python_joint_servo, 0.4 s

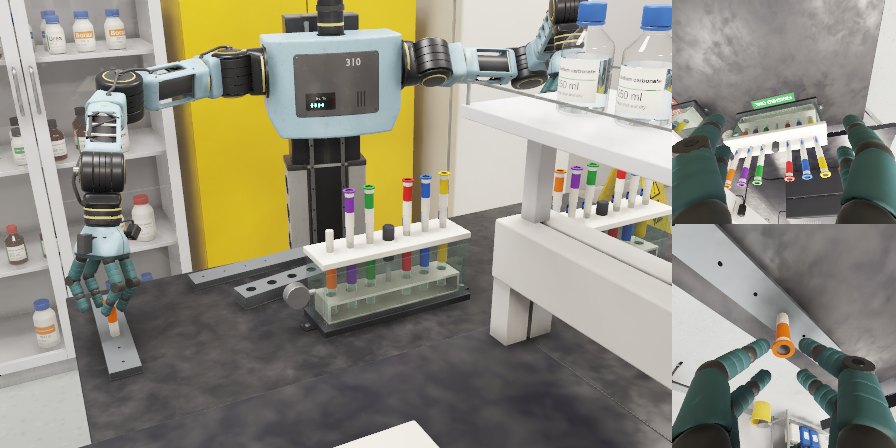R joints 89 62 -103 67 87 -64 -52, 576 -493 86, 23 -12 -97, 51 86 2, 27, tips 18 -21 131, 19 22 131, -19 21 131, -19 -22 131. L joints 126 107 -94 121 93 -107 -75, 340 461 293, 26 0 -97, 0 100 0, 112, tips 19 66 131, 19 -66 131, -19 -66 131, -19 66 131. Torso joints 687. Base. Camera 1608 -273 615, -91 16 -38, 18 98 -3
right.servo_j([1.553, 1.075, -1.800, 1.166, 1.511, -1.116, -0.899])
right.gripper.move(0.027)
right.move_thumb(0.018, -0.021, 0.131)
right.move_index(0.019, 0.022, 0.131)
right.move_middle(-0.019, 0.021, 0.131)
right.move_ring(-0.019, -0.022, 0.131)
left.servo_j([2.201, 1.873, -1.632, 2.115, 1.629, -1.873, -1.316])
left.gripper.move(0.112)
left.move_thumb(0.019, 0.066, 0.131)
left.move_index(0.019, -0.066, 0.131)
left.move_middle(-0.019, -0.066, 0.131)
left.move_ring(-0.019, 0.066, 0.131)
torso.move(0.687)
base.move(0.000, 0.000, 0.000)

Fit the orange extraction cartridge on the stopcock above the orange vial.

right.servo_j([1.539, 1.072, -1.800, 1.162, 1.510, -1.102, -0.898])
right.gripper.move(0.024)
right.move_thumb(0.018, -0.016, 0.131)
right.move_index(0.019, 0.016, 0.131)
right.move_middle(-0.019, 0.016, 0.131)
right.move_ring(-0.019, -0.016, 0.131)
